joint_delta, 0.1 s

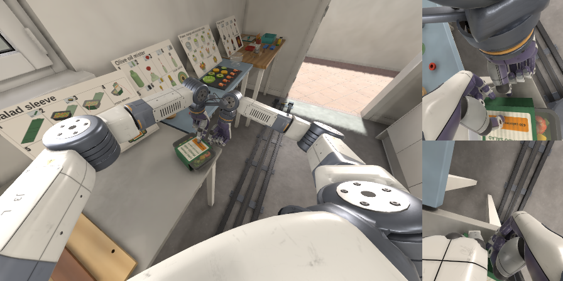R joints 51 49 -52 98 85 -91 112, 499 -184 802, -26 80 -55, 17 -52 -84, 0, tips 21 44 80, 18 47 124, 6 43 74, -10 40 66, -22 39 59. L joints 86 -12 -92 55 85 -82 27, 520 -155 835, -40 34 -85, -65 55 52, 21, tips 15 -20 124, 16 -70 125, 6 -43 66, -10 -40 59, -21 -39 53. Torso joints 595. Base. Camera 120 -31 1303, 60 -26 -76, -40 -92 0

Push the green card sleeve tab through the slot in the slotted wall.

R499496499505497500508500t500500500i500501500m500500500r500500500l500500500 L495506497512494510504485t500490498i500506498m500499499r500499499l500499499 B500500500
